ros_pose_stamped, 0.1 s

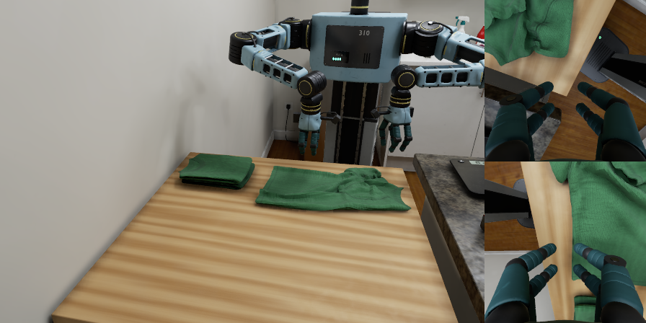R 412 -60 938, -15 -2 -99, 98 12 -15, 24, tips 18 -20 131, 19 20 131, -19 20 131, -19 -20 131. L 298 189 944, -1 0 -100, -82 -57 1, 34, tips 18 25 131, 19 -25 131, -19 -25 131, -19 25 131. Base. Camera 1530 210 1425, -82 -38 -43, -41 91 -2
right_pose: {position: {x: 0.4116, y: -0.0603, z: 0.9382}, orientation: {x: -0.661, y: -0.746, z: 0.057, w: 0.050}}
right_gripper: {position: 0.0243}
right_thumb: {thumb_x: 0.0184, thumb_y: -0.0203, thumb_z: 0.1312}
right_index: {index_x: 0.0186, index_y: 0.0201, index_z: 0.1311}
right_middle: {middle_x: -0.0186, middle_y: 0.0201, middle_z: 0.1309}
right_ring: {ring_x: -0.0186, ring_y: -0.0201, ring_z: 0.1311}
left_pose: {position: {x: 0.2976, y: 0.1885, z: 0.9437}, orientation: {x: 0.885, y: -0.466, z: -0.004, w: 0.001}}
left_gripper: {position: 0.0340}
left_thumb: {thumb_x: 0.0184, thumb_y: 0.0254, thumb_z: 0.1310}
left_index: {index_x: 0.0186, index_y: -0.0248, index_z: 0.1306}
left_middle: {middle_x: -0.0186, middle_y: -0.0249, middle_z: 0.1310}
left_ring: {ring_x: -0.0186, ring_y: 0.0250, ring_z: 0.1310}
base: {forward: 0.0000, left: 0.0000, turn_left: 0.000}

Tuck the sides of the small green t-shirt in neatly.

right_pose: {position: {x: 0.4171, y: -0.0845, z: 0.9326}, orientation: {x: -0.659, y: -0.750, z: 0.044, w: 0.040}}
right_gripper: {position: 0.0239}
right_thumb: {thumb_x: 0.0184, thumb_y: -0.0204, thumb_z: 0.1311}
right_index: {index_x: 0.0186, index_y: 0.0202, index_z: 0.1310}
right_middle: {middle_x: -0.0186, middle_y: 0.0202, middle_z: 0.1309}
right_ring: {ring_x: -0.0186, ring_y: -0.0202, ring_z: 0.1311}
left_pose: {position: {x: 0.3100, y: 0.1688, z: 0.9392}, orientation: {x: 0.881, y: -0.474, z: -0.001, w: -0.001}}
left_gripper: {position: 0.0339}
left_thumb: {thumb_x: 0.0184, thumb_y: 0.0251, thumb_z: 0.1310}
left_index: {index_x: 0.0186, index_y: -0.0248, index_z: 0.1316}
left_middle: {middle_x: -0.0186, middle_y: -0.0247, middle_z: 0.1311}
left_ring: {ring_x: -0.0186, ring_y: 0.0240, ring_z: 0.1310}
base: {forward: 0.0001, left: -0.0001, turn_left: 0.000}
